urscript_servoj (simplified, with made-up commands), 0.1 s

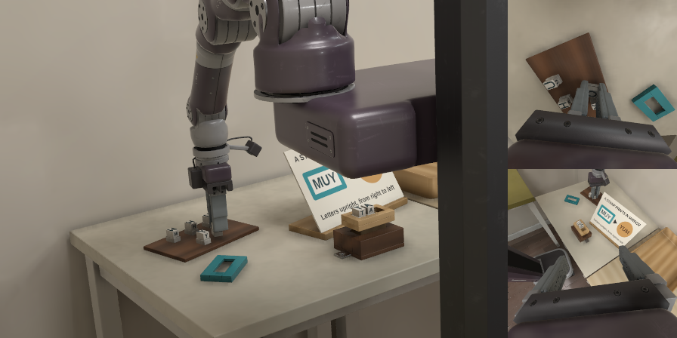R joints 57 32 4 131 53 54 -5, 306 -301 316, 36 64 -68, 93 -27 24, 94. L joints -2 76 26 39 0 39 87, 560 168 39, -1 0 -100, -100 8 1, 19. Torso joints 908. Base. Camera -917 615 578, 91 -32 -27, -36 -93 -8
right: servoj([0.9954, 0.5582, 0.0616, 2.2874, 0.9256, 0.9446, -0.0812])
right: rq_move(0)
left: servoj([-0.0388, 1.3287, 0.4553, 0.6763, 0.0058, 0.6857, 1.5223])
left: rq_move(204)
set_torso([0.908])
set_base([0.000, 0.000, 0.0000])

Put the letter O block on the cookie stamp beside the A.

right: servoj([0.9969, 0.5581, 0.0618, 2.2877, 0.9249, 0.9448, -0.0823])
left: servoj([-0.0501, 1.1978, 0.5139, 0.7685, -0.0015, 0.6685, 1.5437])
left: rq_move(255)
